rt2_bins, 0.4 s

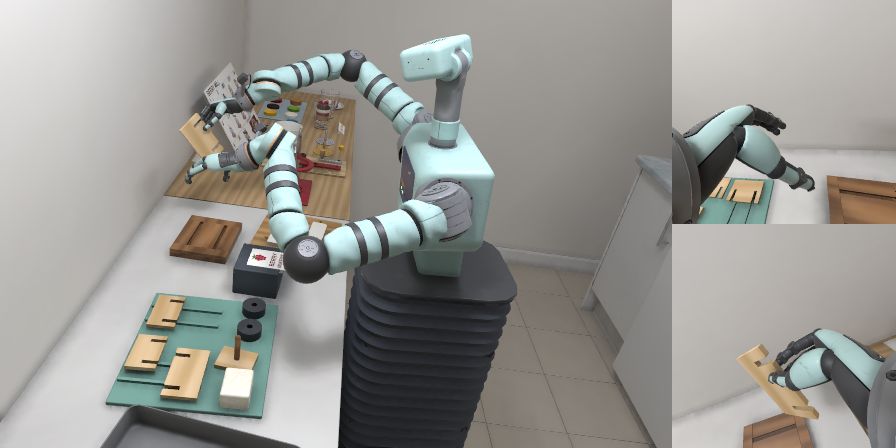R 624 -192 1161, 41 71 -57, 77 -60 -20, 2, tips 14 31 105, 20 46 104, 1 45 103. L 571 58 1134, 36 -47 -80, -89 -44 -14, 74, tips 13 4 105, 18 -83 106, 3 -83 106. Base. Camera 376 1251 1710, -8 -87 -48, -99 2 13

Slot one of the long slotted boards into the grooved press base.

0 125 126 130 126 128 126 255 128 128 128 128 128 128 128 128 128 128 132 126 131 129 126 19 128 128 128 128 128 128 128 128 128 128 128 128
